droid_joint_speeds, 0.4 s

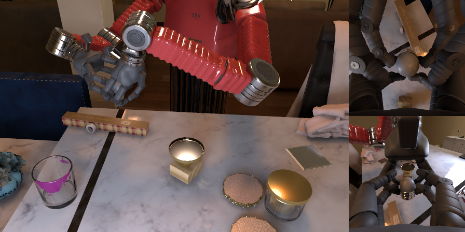R joints 59 -5 -34 65 94 -78 31, 537 198 215, -24 93 -27, 97 25 0, 40, tips 18 -28 147, 18 28 147, -18 28 147, -18 -28 147. L joints 67 45 -46 99 -94 99 -118, 534 209 163, 9 -35 -93, -97 -25 0, 33, tips 18 24 131, 18 -24 131, -18 -9 126, -18 10 126. Torso joints 488. Camera 895 859 610, -54 -62 -57, -76 65 1

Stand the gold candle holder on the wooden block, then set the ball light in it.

[0.00, 0.00, 0.00, 0.00, 0.00, 0.00, 0.00, 0.76, 0.000, 0.013, 0.001, 0.000, -0.013, 0.000, 0.000, -0.013, 0.000, 0.000, 0.013, 0.000, 0.00, 0.00, 0.00, 0.00, 0.00, 0.00, 0.00, 0.86, 0.000, 0.000, 0.000, 0.000, 0.000, 0.000, 0.000, 0.000, 0.000, 0.000, 0.000, 0.000, 0.000]
